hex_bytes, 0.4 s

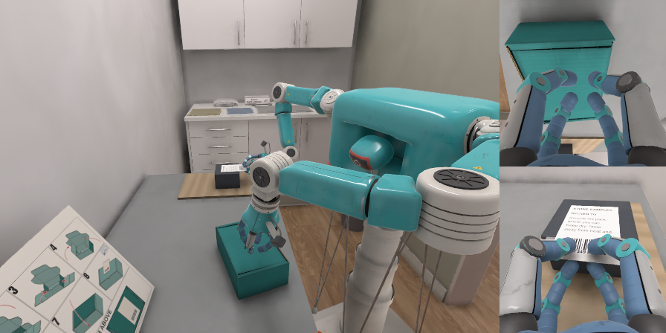R -25 486 1116, -95 20 -23, -1 72 69, 21, tips 0 -18 122, 16 0 121, 0 16 121, -15 0 121. L 5 427 514, -17 97 15, -42 7 -90, 20, tips 0 17 123, 17 0 123, 0 -17 123, -16 0 123. Base. Camera 1374, -1 40 92, 100 1 0

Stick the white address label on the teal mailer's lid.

8067FD828800800800D5280081481780880082580080A8257F2800826800800800800800800D70800800800800800800800800800800800800800800800
